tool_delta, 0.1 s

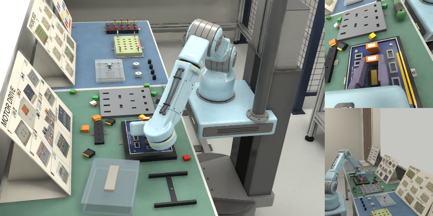R -8 805 1136, -14 47 87, 99 0 16, 27. Base. Camera 852, 2 54 84, 100 -4 0

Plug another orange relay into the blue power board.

R501500499500500500510
